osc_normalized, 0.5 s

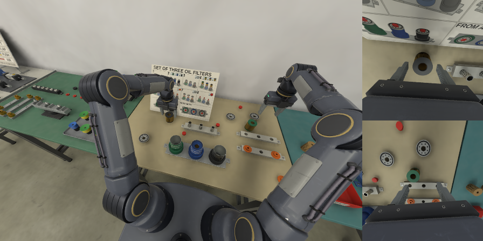R 597 -319 152, 0 0 -100, 10 -100 0, 74. L 532 226 60, 0 0 -100, -1 -100 0, 74. Base. Camera 48 19 621, 62 16 -77, 25 -97 0

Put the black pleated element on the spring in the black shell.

[0.000, 0.000, 0.000, 0.000, 0.000, 0.000, -0.34, -0.001, 0.003, 0.015, 0.000, 0.000, 0.000, 0.17, 0.000, 0.000, 0.000]
